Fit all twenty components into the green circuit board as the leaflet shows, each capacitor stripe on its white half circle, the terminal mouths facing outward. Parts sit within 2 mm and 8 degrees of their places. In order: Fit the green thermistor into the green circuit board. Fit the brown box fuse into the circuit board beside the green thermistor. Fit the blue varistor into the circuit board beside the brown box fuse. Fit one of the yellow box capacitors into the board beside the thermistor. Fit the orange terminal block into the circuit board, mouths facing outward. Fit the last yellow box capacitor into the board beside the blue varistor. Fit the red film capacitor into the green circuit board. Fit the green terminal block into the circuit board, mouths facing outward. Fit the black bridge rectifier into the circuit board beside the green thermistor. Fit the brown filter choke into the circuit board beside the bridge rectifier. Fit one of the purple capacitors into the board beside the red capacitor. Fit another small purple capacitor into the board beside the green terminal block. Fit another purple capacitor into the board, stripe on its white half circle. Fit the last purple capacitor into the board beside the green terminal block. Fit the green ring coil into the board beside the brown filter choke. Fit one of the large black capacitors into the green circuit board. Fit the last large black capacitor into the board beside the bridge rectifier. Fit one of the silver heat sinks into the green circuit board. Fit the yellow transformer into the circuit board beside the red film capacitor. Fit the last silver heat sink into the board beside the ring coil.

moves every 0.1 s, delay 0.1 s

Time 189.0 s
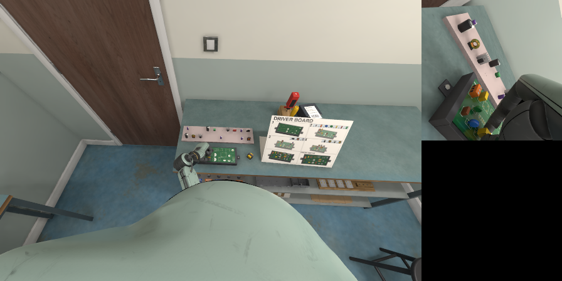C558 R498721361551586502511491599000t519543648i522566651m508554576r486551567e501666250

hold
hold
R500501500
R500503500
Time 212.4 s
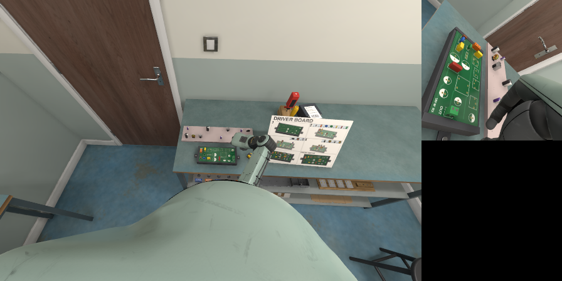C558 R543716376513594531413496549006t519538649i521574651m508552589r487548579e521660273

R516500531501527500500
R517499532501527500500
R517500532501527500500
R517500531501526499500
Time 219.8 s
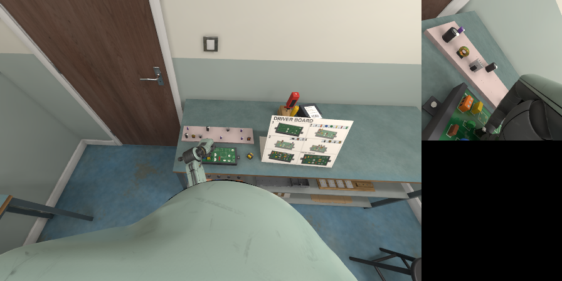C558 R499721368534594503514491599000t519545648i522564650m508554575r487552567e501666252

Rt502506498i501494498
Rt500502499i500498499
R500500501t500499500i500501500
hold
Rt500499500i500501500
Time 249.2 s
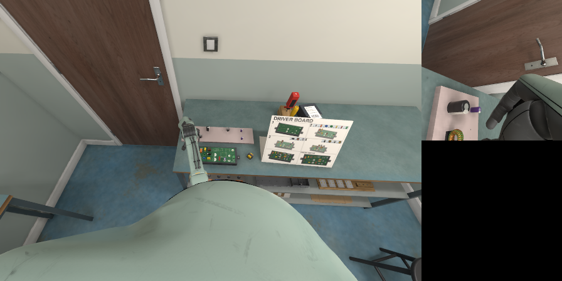C558 R469715411535581546424495565007t519537648i521575650m508553589r487549580e494658283

R484502519500481501500
R486504516500485501500
R491507510500490501500
R496507505499494501500
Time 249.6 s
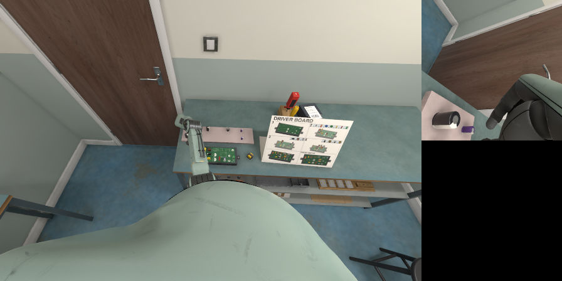C558 R462717418523581553411495546007t519537648i521575650m508553589r487549580e494652294

hold
hold
R500500500
hold
hold
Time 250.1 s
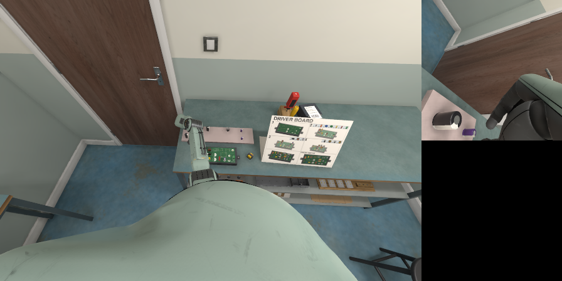C558 R461718419520582554409495541007t519537648i521575650m508553589r487549580e494650298

R499503500t500498500i499502499
R499505499
R500506499i499502500
R500507500
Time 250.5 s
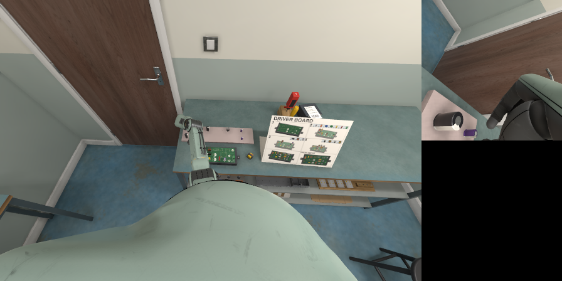C558 R461719419520582554409495541008t519536648i521575650m508553589r487549580e494650298

R500510500
R500512500
R500510500
R500507500
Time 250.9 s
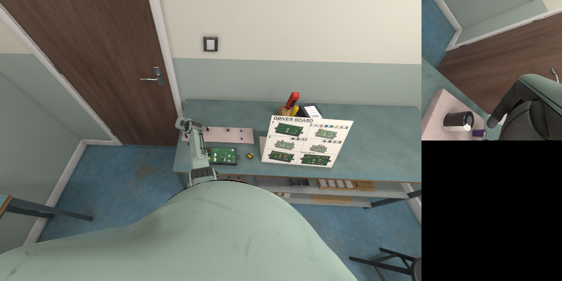C558 R461723419520582554409495541010t519535648i521577650m508553590r487549580e494649299

hold
R500501500
hold
hold
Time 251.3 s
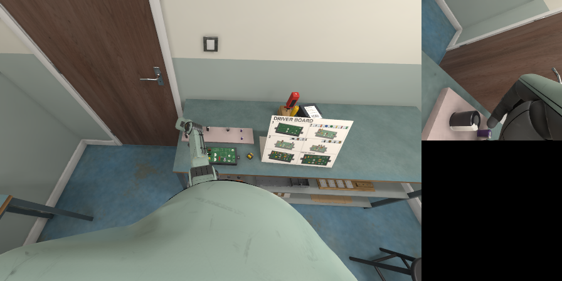C558 R461726419520582554409495541011t519535648i521577650m508553590r487549580e493648300

Rt500502500i500498500
Rt501505500i501495500
Ri501494500
Rt500504500i501494500
Rt500504500i501494500
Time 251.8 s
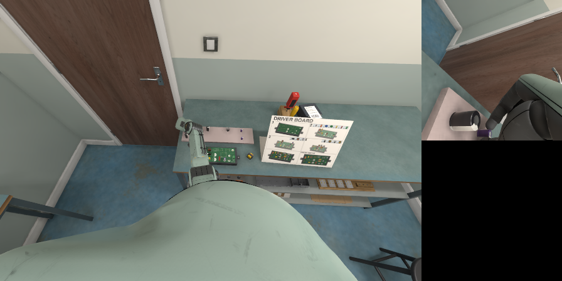C558 R461726419520582554409495541004t520540648i521572650m508553590r487549580e493648300

Ri501494500
Rt500501500i500498499
Rt501505498i501495497m500500498r500500498
Rt501509497i501492496m500499496r500500496
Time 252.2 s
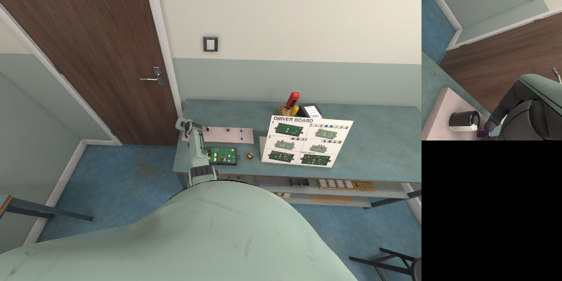C558 R461726419519582554409495541002t519540649i522569651m508553589r487549580e493648300

hold
Ri501492498m500500496r500500496
Rm500500496r500500497
Rm500500496r500500497
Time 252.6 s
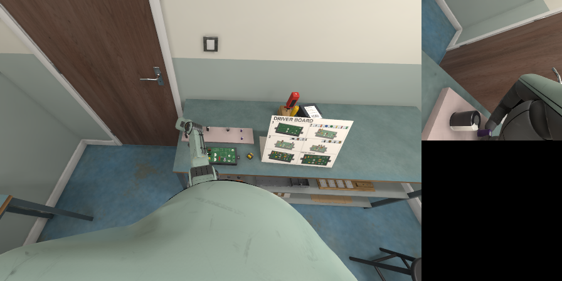C558 R461726419520582554409495541000t519541648i522569650m508552585r487549576e493648300

Rm500500496r500500497
hold
R500499500m500500496r500501497
R501493499
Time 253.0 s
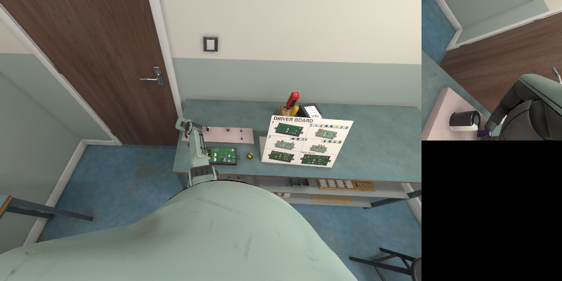C558 R461726419520582554409495541000t519541648i522569650m508552580r487549572e493648300

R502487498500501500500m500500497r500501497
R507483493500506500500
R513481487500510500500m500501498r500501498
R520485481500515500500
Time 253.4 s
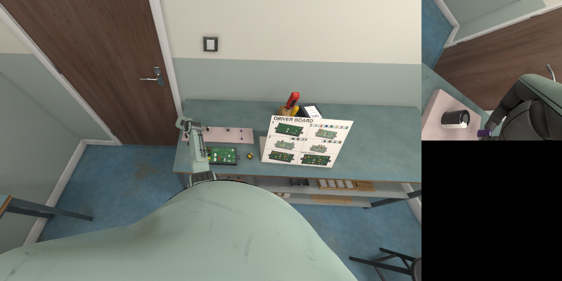C558 R462721418522582553411495544000t519541648i522569650m508553577r487550569e494651296

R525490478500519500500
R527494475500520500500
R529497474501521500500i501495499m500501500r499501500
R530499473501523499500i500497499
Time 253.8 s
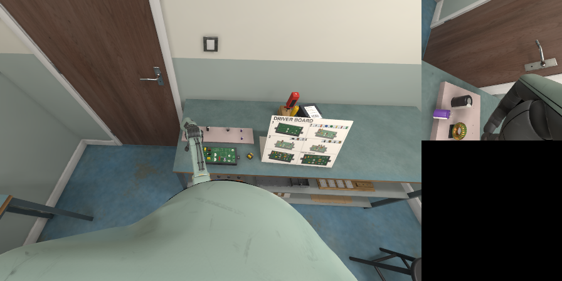C558 R475716406535582545427494569000t520547647i523563648m508553576r487551568e496659281

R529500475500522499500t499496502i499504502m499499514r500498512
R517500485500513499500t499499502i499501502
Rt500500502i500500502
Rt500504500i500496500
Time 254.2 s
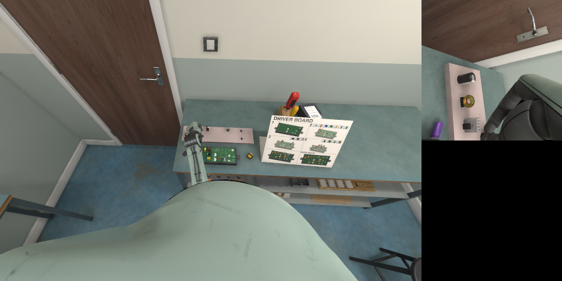C558 R484715398545582535446493584000t519544648i522566650m508552586r486549577e497662271

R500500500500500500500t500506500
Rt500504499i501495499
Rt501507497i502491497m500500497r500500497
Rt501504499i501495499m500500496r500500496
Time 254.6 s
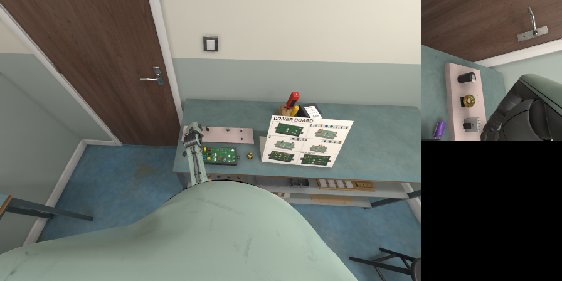C558 R485715397545582535446494584000t519548649i522563651m508553590r487549579e498662270

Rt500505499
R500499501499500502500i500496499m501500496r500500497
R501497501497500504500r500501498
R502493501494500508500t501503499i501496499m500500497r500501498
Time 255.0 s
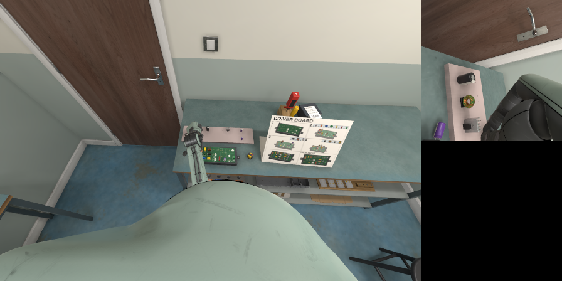C558 R485715397544583534446494584000t519548649i522563651m508553584r487549575e498662270

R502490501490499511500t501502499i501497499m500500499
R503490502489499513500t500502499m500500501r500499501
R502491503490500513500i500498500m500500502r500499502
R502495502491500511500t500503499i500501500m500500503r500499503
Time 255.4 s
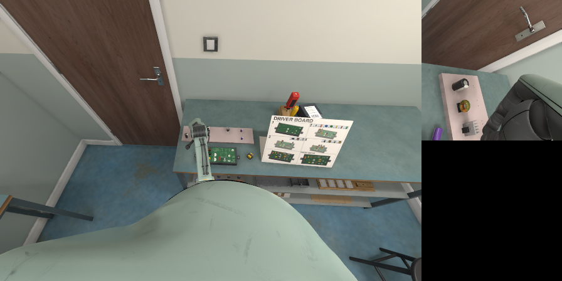C558 R485712398528593522446496584000t519546649i523561650m508553583r487549574e499661276

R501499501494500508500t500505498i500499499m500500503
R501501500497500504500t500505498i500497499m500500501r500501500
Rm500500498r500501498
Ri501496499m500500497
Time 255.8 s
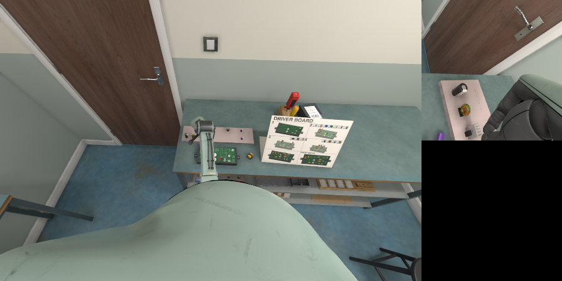C558 R485711398519597515447497584000t519548648i523563650m508553586r487549576e501659280

Rm500500497r500500498
hold
Rt501501500i500501500
Rt500488503i498519504m500500501
Rt499463504i497541503m500500504r500499502
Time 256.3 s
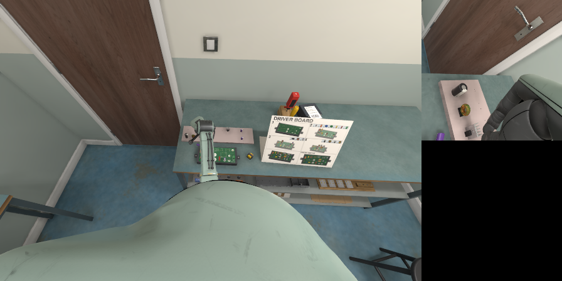C558 R485711398519597515447497585000t519548648i523563651m508553583r487549574e501659280

Rt500453502i497555498m500500506r500499504
Rt502458498i499539496m500500506r500499506
Rt501470495i500521496
Rt500482496i500510497
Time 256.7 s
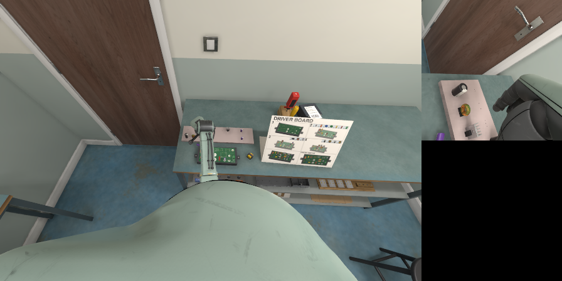C558 R485711398519597515447497585067t520500651i520618651m508552589r487548578e501659280

Rt500491497
Rt500497499
Rt500502501i500499500
Rt500506501i500495501
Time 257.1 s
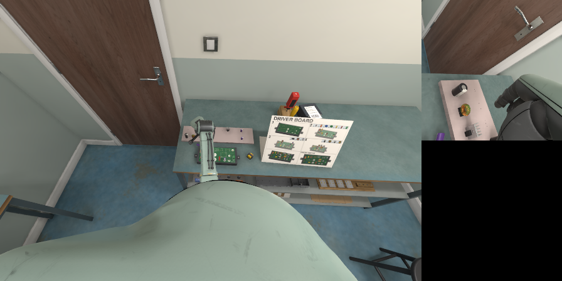C558 R485711398519597515447497585082t520487647i520624649m508552590r487548580e501659280

Rt500508501i500493501
Rt500510501i499493500
Rt500510500i500495498
Rt500511500
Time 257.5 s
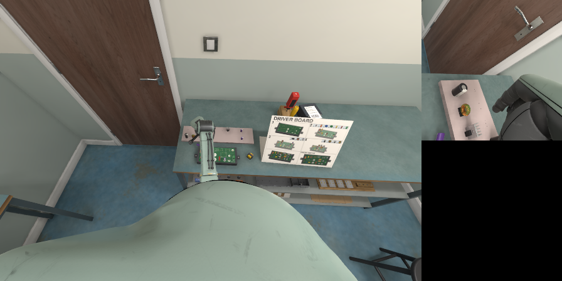C558 R485711398519597515447497585066t520497649i519612652m508552590r487548580e501659280

Rt500511500i500496499
Rt500509498i500494500
Rt500510493i500490497
Rt501511485i500489490
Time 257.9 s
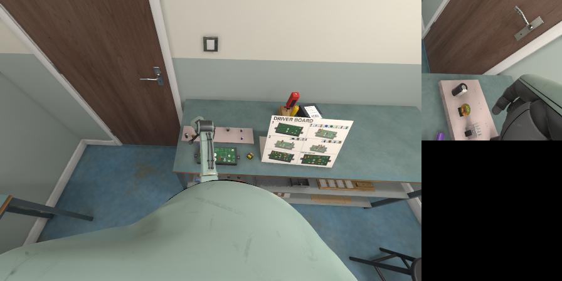C558 R485711398519597515447497585050t520510648i520605650m508552590r487548580e501659280

Rt502511482i501490486
Rt502508487i502491484
Rt501507494i502491490
Rt501508498i502491495
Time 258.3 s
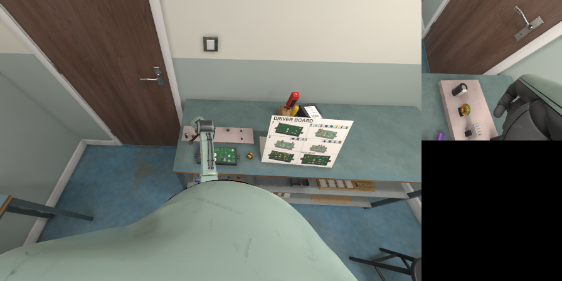C558 R485711398519597515447497585029t522523630i522590633m508552590r487548580e501659280

Rt500510499i501490499
Rt500506500i501495500
Rt500504500i501495500
Rt500499500i500496500
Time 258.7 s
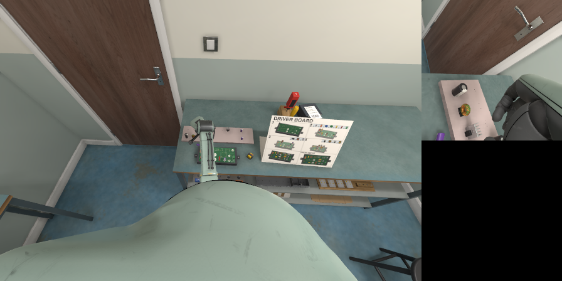C558 R485711398519597515447497585015t522532629i523581631m508552590r487548580e501659280

Rt500499500i500497500
Rt500501500
Rt500500499i500499500
Rt500502499i500497499m500500498r500500498
Rt500501500i500499500m499500500r500501500
Rt500501500r500501500
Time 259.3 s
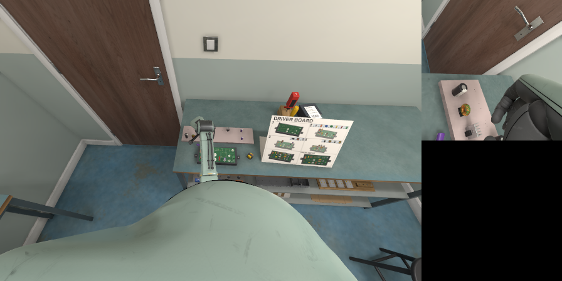C558 R485711398519597515447497585012t522534628i524576630m508552589r487548579e501659280

Rt500502500i500501500m500500501r500500501
Rt500501500i500501500
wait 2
R499501499500502500500
R499502499500506501500
R499503498499511501500
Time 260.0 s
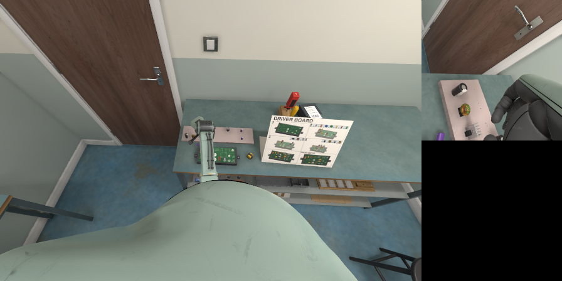C558 R485711398519597515448497585010t522535629i524577630m508552590r487549580e501659280

R498504497499516500500
R498504496500521500500
R497504496500524501500
R497505495500525501500
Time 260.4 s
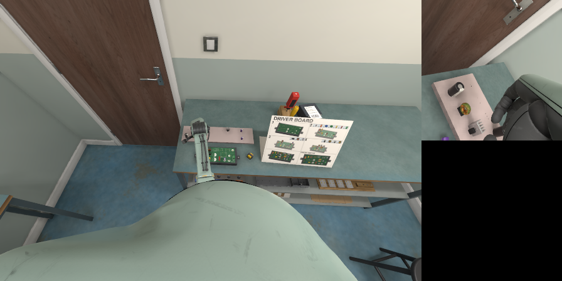C558 R484713396521597509470498595010t522535629i524577630m508552590r487549580e498660278

R497506495500525500500
R497505496500526500500
R498505496500526501500
R498506496500526501500
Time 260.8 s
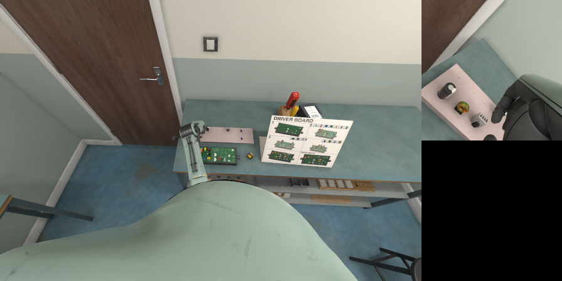C558 R483716394521598501509498600010t522535629i524577630m508552590r487549580e494659280

R497507495500527501500
R497506495500527501500
R498507495500526500500
R498508495500525500500
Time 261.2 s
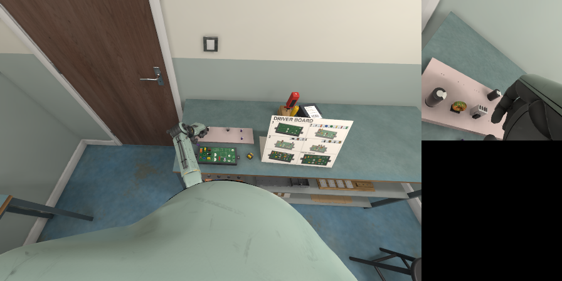C558 R482718392518598494543498590010t522535629i524577630m508552590r487549580e489656285

R498509495500525501500
R498510496500523501500
R499510497500519500500
R499510497500514500500
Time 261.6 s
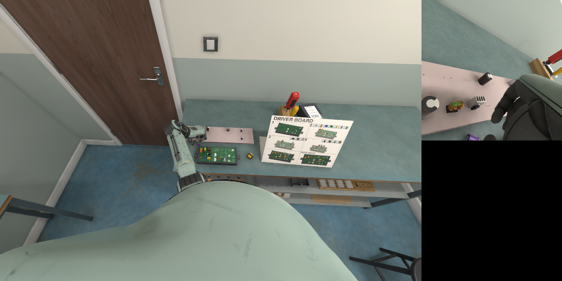C558 R481722389513598488575498567010t522535629i524577630m508552590r487549580e484650294

R499510498500509501500
R500508499
R500503500500501500500
hold
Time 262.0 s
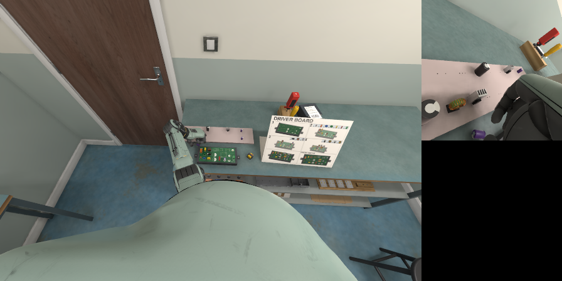C558 R481727388510599486586498551010t522535629i524577630m508552590r487549580e481646300

hold
hold
R501508500
R501516500499501500500
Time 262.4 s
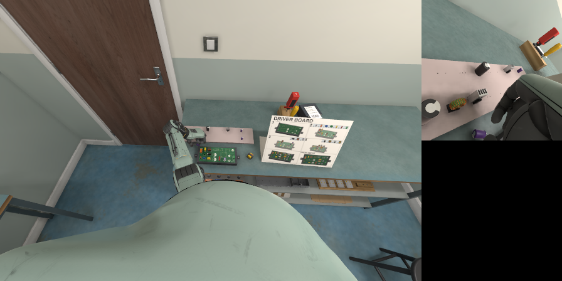C558 R480727388510599486586498551010t522535629i524577630m508552590r487549580e481646300

R500516500
R500512500
R500508500
R500504500
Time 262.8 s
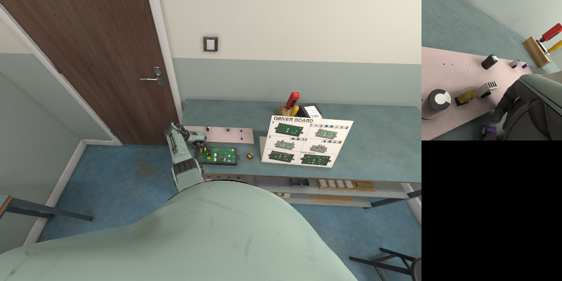C558 R481734388510598485586498550010t522535629i524577630m508552590r487549580e480643303

R500503500
R500503500
hold
hold
